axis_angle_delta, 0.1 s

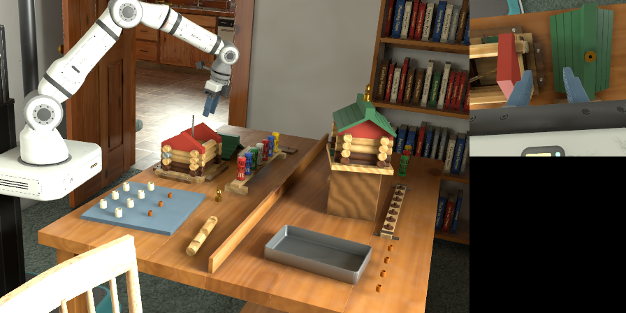R 497 361 176, -25 4 -97, 14 99 1, 43. Base. Camera 1019 -1492 654, -21 93 -32, 97 24 6

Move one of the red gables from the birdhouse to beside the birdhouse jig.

position: 0.2 -5.6 0.3; rotation: -0.74 0.32 0.60 0.2
base: 0.0 0.0 0.0
